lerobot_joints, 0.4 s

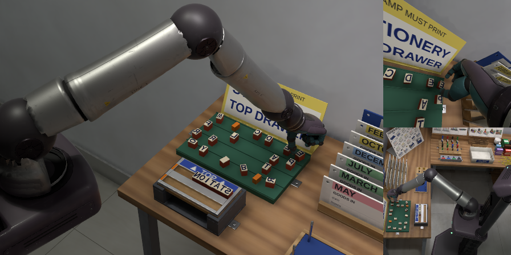R joints 16 71 7 71 -8 1 -2, 711 -108 46, 0 0 -100, 100 -10 0, 18, tips 15 23 124, 15 70 125, 7 44 74, -10 40 66, -22 39 59. Torso joints 817. Base. Camera -167 -778 1087, 46 59 -67, 77 -63 -3
{"j1.pos": 16.2, "j2.pos": 71.0, "j3.pos": 7.1, "j4.pos": 71.2, "j5.pos": -8.2, "j6.pos": 1.3, "j7.pos": -2.5, "grip.pos": 19, "thumb_x.pos": 15.2, "thumb_y.pos": 23.5, "thumb_z.pos": 124.3, "index_x.pos": 15.5, "index_y.pos": 70.0, "index_z.pos": 125.4, "middle_x.pos": 6.6, "middle_y.pos": 43.9, "middle_z.pos": 74.0, "ring_x.pos": -9.9, "ring_y.pos": 40.0, "ring_z.pos": 65.9, "little_x.pos": -21.5, "little_y.pos": 39.5, "little_z.pos": 59.2, "t1.pos": 816.9, "forward.pos": 0.0, "left.pos": 0.0, "turn_left.pos": 0.0}

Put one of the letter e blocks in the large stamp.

{"j1.pos": 16.0, "j2.pos": 71.6, "j3.pos": 6.8, "j4.pos": 70.9, "j5.pos": -8.1, "j6.pos": 0.8, "j7.pos": -2.4, "grip.pos": 19, "thumb_x.pos": 15.2, "thumb_y.pos": 23.6, "thumb_z.pos": 124.3, "index_x.pos": 15.4, "index_y.pos": 70.6, "index_z.pos": 125.8, "middle_x.pos": 6.6, "middle_y.pos": 44.1, "middle_z.pos": 74.2, "ring_x.pos": -9.9, "ring_y.pos": 40.0, "ring_z.pos": 66.1, "little_x.pos": -21.1, "little_y.pos": 39.2, "little_z.pos": 59.2, "t1.pos": 816.9, "forward.pos": 0.0, "left.pos": 0.1, "turn_left.pos": 0.0}
